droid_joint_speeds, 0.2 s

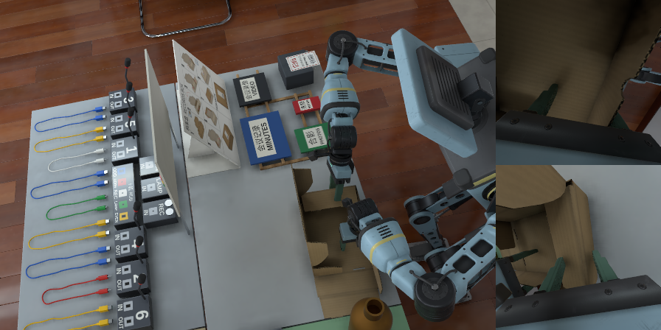R joints 131 33 -105 116 84 -57 87, 480 -48 846, 19 34 -92, 0 -94 -35, 52. L joints 121 35 -100 113 83 -81 -13, 459 125 794, 3 0 -100, -100 4 -3, 75. Torso joints 329. Base. Camera 773 825 2407, -2 -56 -83, -98 18 -10

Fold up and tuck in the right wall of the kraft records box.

[0.01, -0.12, -0.05, -0.02, -0.09, -0.10, 0.13, 0.56, 0.00, 0.00, 0.00, -0.01, 0.00, 0.00, -0.01, 0.35, 0.000, 0.000, 0.000, 0.00]
